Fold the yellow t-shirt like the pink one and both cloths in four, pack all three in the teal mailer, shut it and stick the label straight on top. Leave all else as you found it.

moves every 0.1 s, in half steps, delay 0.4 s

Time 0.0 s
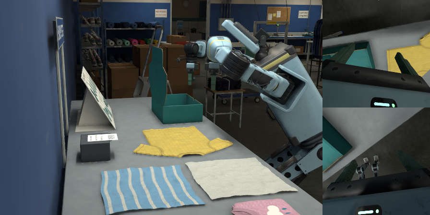C513 R546588786500600500517500599110e607545832 L566575678500600500483500401110e576538604

hold
R504498498500502500500 L500502491500496500500
R509498496500504500500 L500504478500490500500
R515494495500506500500 L499508461500482500500
R521492492500508500500 L499512447500476500500
R524492490500510500500 L499514438500470500500
R526492489500512500500 L500514431500468500500
R528492489500514500500 L500516427500466500500e550524442
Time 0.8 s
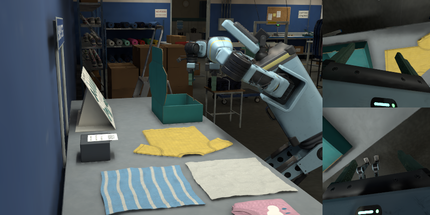C513 R547588786500600500519500598110e607545832 L566575675500600500488500401110e577539602

R528492489500514500500 L499516425500464500500e553524445
R528490489499512498500 L497514426500464500500
R528490489499512498500 L497516426499466498500
R528492489500514500500 L497516426497466499500
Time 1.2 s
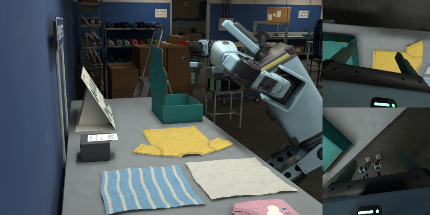C513 R552586784499600500527500596110e610544834 L566578661500600501511501401110e584544591

R530492488500514500500 L500516427498466501500
R530490488500512500500 L500516427500466500500
R528490489500512500500 L499516425500464500500
R528490489499512498500e512486503 L497516426498464501500
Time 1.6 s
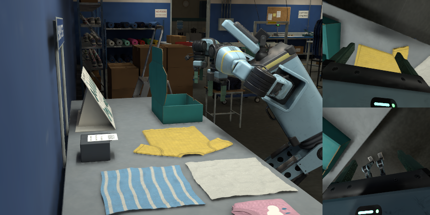C513 R558584781500600500537500593110e612543835 L566582644500600501537501407110e596550579

R529492490499514498500 L497516426498466501500
R528490489500514500500 L498516428499466498500
R530492488500512500500 L500514427500466500500
R528492489500512500500 L499516425498466501500
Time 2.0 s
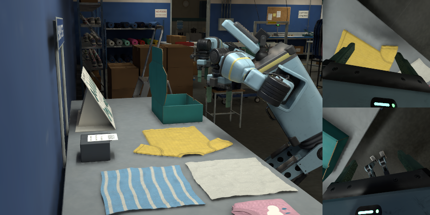C513 R565582779500600500546500589110e614541836 L566585628500600501561501420110e607558572

R528490489500514500500 L499516425498466501500
R526490489499512498500 L497516430500466500500
R524492490499510498500 L498514436500470500500
R521496492500510500500 L499512447498474501500
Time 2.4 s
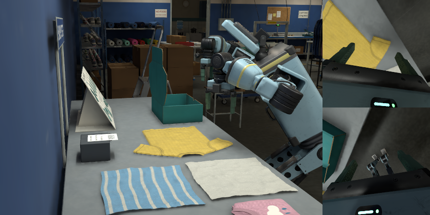C513 R571581776500600500554500584110e617539837 L565589612500600500579501439110e618564567

R515496495500508500500 L500508460498480501500
R510496497 L499504476500488500500
R504498498 L499502489
hold
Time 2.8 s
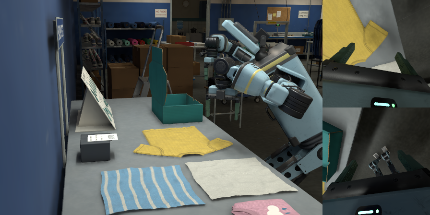C513 R577579774500600500562500579110e618537837 L565592597500600500591500460110e627568565

hold
hold
B500501500
B500504501
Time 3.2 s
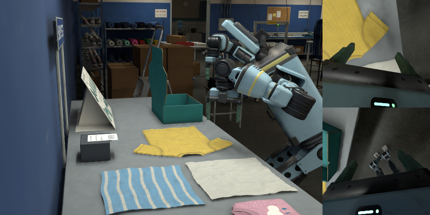C513 R578578773500600500563500577110e619537837 L565593593500600500594500467110e629569565

B501507503
B501511504
B502515505
B502518506
B502521508
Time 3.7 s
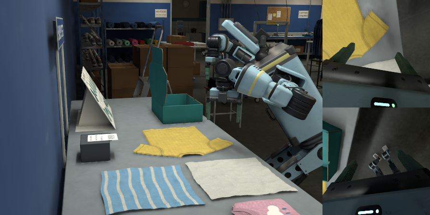C513 R578578772500600499563500577110e619537837 L565593592500600500594500467110e629569564

B502524509
B503527510
B503530510
B503532511
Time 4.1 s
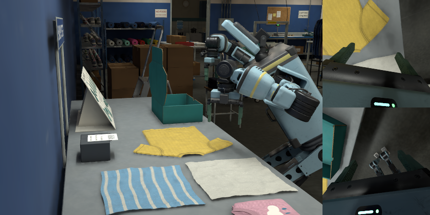C513 R575578764500600499562500579110e615537830 L565593583500600500595500468110e630569558

B503534512
B503535513
B503537513
B503538513
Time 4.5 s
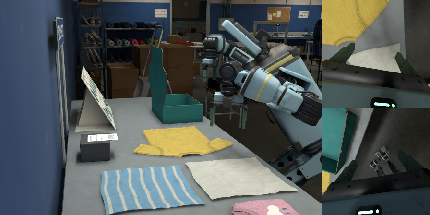C513 R570578749500600499560500580110e609537817 L566593568500600500596500471110e631569546

B504539514
B504538514
B504538514
B503538513
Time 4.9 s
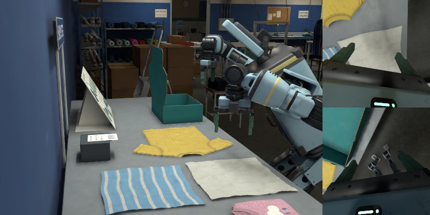C513 R565578730500600499556500583110e601537800 L567593549500600500597500475110e634569529

B503538513
B503536513
B504535513
B503533512
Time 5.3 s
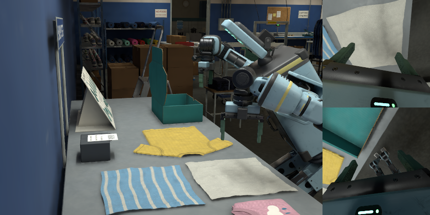C513 R560578709500600500553500585110e593537780 L570593528500600500598500479110e637569511

B503530511
B503528510
B503526509
B502523508
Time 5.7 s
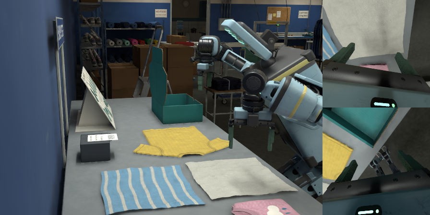C513 R556578689500600500549500587110e586537761 L573593509500600500599500483110e641569495

B502520507
B501517506
B501513504
B501509503
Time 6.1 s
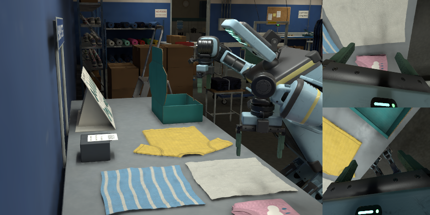C513 R553578674500600500547500588110e581537747 L576593495500600500599500486110e644569482

B501506502
hold
hold
hold
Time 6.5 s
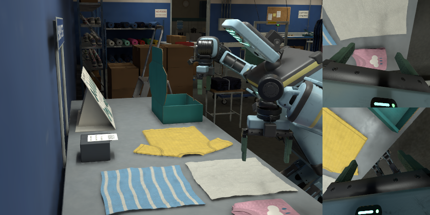C513 R552578665500600500545500589110e578537738 L578593486500600500599500488110e647569474

R499504498500496500460 L498500519500504500460
R495506494500492500460 L497500539500508500460
R493510490500490500460 L495502558500510500460
R492514488500488500460 L494502574500512500460
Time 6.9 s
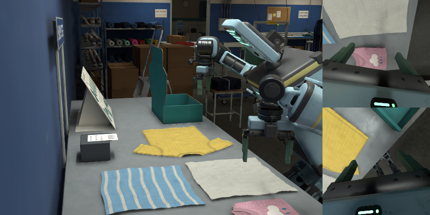C513 R552578664500600500545500589110e578537736 L578593485500600500599500488110e647569472

R489518487500484500460 L493504586500516500460
R489520487500484500472 L492504593502518499472
R491522487500482500500 L492506597502518499500
R489522487500482500500 L493508599500516500500
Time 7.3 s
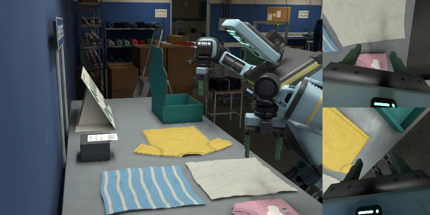C513 R551580663500600500540500592070e577537735 L577593495500600500598500482070e645568472

R490524489500482500500 L492508597500516500500
R493524490498484501500 L492510597502518499500e430474512
R493524490498484501500 L494512597502518499500e427470516
R493526490500482500500 L496512596500518500500
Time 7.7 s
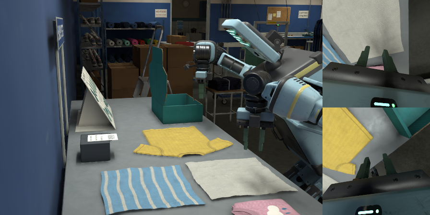C513 R549584660500600500527500596035e574539733 L575594515500600500595500469035e635565472

R491528491501482502500 L494512597500518500500
R492528493500482500500 L494514597502518499500
R495528494500482500500 L497516597502518499500e409476547
R496528495500484500500 L496516596503518501500e412476557
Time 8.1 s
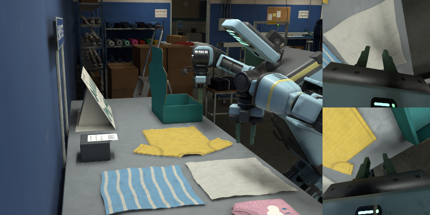C513 R547589658500600500515500599035e571542731 L574597536500600499590500457035e619559475

R496528495500484500500 L496518596501516502500e410482566
R496532497500484500500 L495522594500514500500e412488574
R496538497498484501500 L495528594500514500500e417494576
R496542497498486501500 L496532591503514501500e428498580
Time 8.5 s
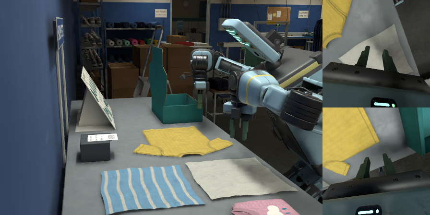C513 R545596656500600500501500600035e569545730 L573600558500600500583499445035e599554484

R497546499500488500500 L497538590502512499500e432506584
R497546499500488500500 L498540588500512500500e438510586
R497544499500490500500 L499538580501512502500
R497540499500492500500e496514500 L499534570501510502500
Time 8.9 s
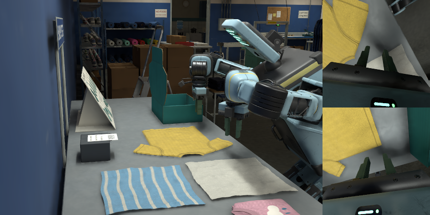C513 R545603655500600500489500599035e567549729 L572605578500600499577499436035e580551500

R499532498500492500500e496508497 L499528556502508499500
R500522500500494500500 L500522540502506499500
R500512500 L500512522501504502500
R500502500 L499502507501502502500
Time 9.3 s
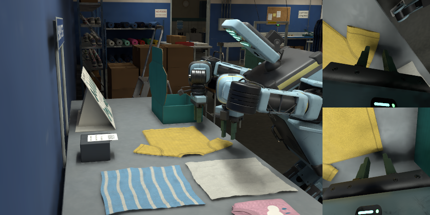C513 R544613655500600500481500598035e566554729 L571614597500600499571500429035e566553518

hold
hold
hold
hold
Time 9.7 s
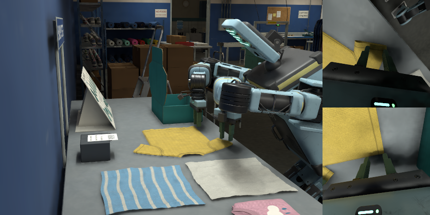C513 R544617655500600500478500598035e565555729 L571617604500600500568500427035e561555528

R499504498 L500504500
R497512499 L500514500
R496520497498500501500 L499520498
R495522498 L499522498
R497518499 L499518498
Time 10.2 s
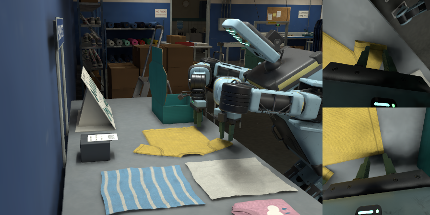C513 R544618655500600500478500598035e565555729 L571617604500600500568500427035e562555528

R500510500 L502510499
R500508500 L502508499
R498508501 L500506500
R500508500
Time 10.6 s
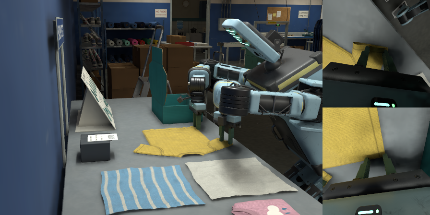C513 R543622655500600499478501598035e565557729 L571622604500600500568500427035e561558528

hold
R500506500
L502504499
hold
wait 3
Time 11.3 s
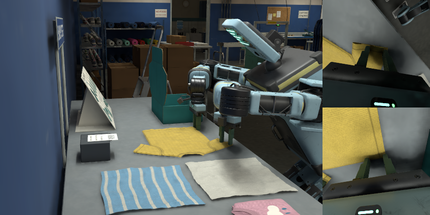C513 R543622655499600500478500598035e564558729 L571622604500600500568501427035e561558528

L500506500
hold
hold
R499506498500500500490 L500504500499500498490
R501506493
R503506492
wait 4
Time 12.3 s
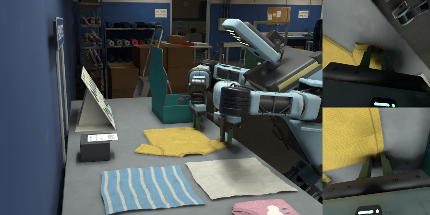C513 R543622654499600500478500598025e564558728 L571622604500600500568500427025e561558528

hold
R501506497499500498490 L501506497498500501490
R504506494
R503506492499500498497
L499504498499500498497
hold
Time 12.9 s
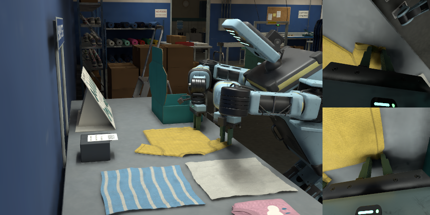C513 R543622654499600500478500598023e564558728 L571622604500600500568500427025e561558528

hold
hold
hold
R501506497499500498493 L500504500500500500493
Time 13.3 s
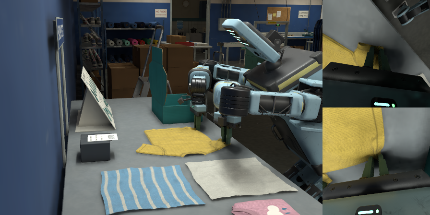C513 R543622653499600500478500598014e563558727 L571622604500600500568500427013e561558528

R504506494499500498493 L500506500500500500493
R503506492499500498494
L501504497
hold
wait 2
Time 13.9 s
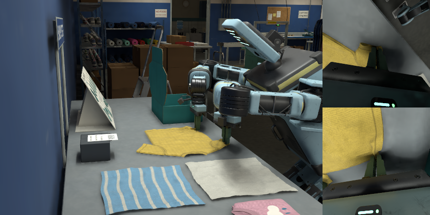C513 R543622652499600500478500598005e563558726 L571622604500600500568500427004e561558528

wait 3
R500504500502500499500 L499498498499500498500
R500500500 L496490497500500496500
R497496499501500497500 L492482497501500493500
R497492499501500497500 L488474499500500491500
R496488500 L486470498502500490500
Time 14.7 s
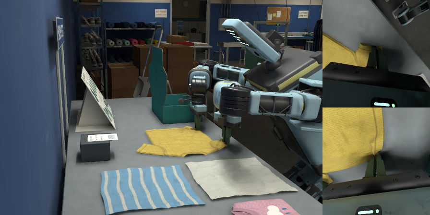C513 R543622652499600500478500598004e563558726 L571622604500600500568500427004e561558528

R495486498504500498500 L483468497502500490500
R494486496 L481470494502500490500
R492486497 L478470495502500490500
R491488500502500499500 L475472494502500490500
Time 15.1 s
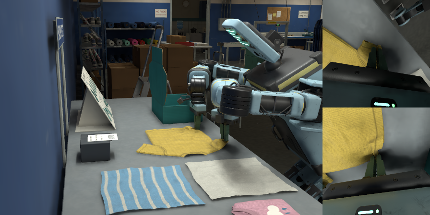C513 R543621652500600501478499598004e562558725 L569617603505600501568497427004e562557527

R493488499 L473474495503500492500
R492490497501498497500 L471478494503500492500
R489490496 L470480493500500491500
R488490497504500498500 L468484493500500491500
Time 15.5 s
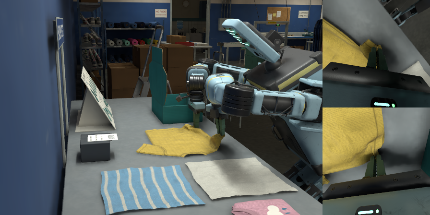C513 R542618651501600502478498598004e562556724 L565610602513599502568493427004e563556525

R488490497 L468486493503500492500
R488494497502500499500 L467488492503500492500
R488494497502500499500 L467490492502500490500
R488494497502500499500 L465492493502500490500e497496508
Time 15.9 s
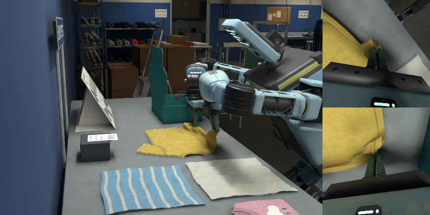C513 R540616651503600503477497597004e561555722 L558606601520598504567489426004e563556524

R485494496502500499500 L465494493501500493500e498498505
R485498496502500499500 L465498493501500493500e495504512
R486500498502500499500 L465502493502500490500
R486498498502500499500 L463502493503500492500
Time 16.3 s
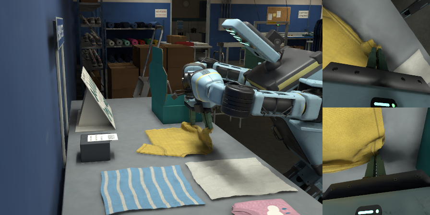C513 R537614650504600505478496597004e560554720 L551603599527596506566486426004e563557524

R487500495502500499500 L464504491501500493500
R487502495502500499500 L467508492501500493500
R485504496504500498500 L467510492502500490500
R486504498 L467514492502500490500
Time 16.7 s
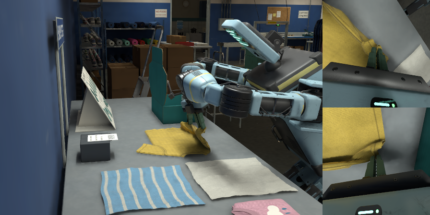C513 R534613649504600507478495597004e559554718 L543602598533594507565483426004e562558526

R488506497502500499500 L468516493503500492500
R488508497502500499500e496494487 L471518494501500493500
R488508497502500499500 L472520494500500491500
R488508497502500499500 L472522494502500490500
